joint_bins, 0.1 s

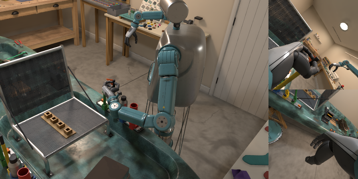R joints 72 89 -75 104 96 -68 -26, 363 -459 249, -24 -20 -95, 73 61 -31, 43, tips 15 18 125, 24 76 126, 6 76 125. L joints -13 36 -7 108 135 -47 -8, 337 146 254, -17 -98 14, -99 16 -2, 3, tips 18 -33 107, 18 -58 108, 6 -45 65. Torso joints 465. Base. Camera -17 1386 1066, 15 -82 -55, -97 -22 6

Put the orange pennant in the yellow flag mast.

128 128 128 128 128 128 128 113 128 128 128 128 128 128 128 128 128 128 127 128 126 128 127 126 0 128 128 128 128 128 128 128 128 128 128 128 128 128
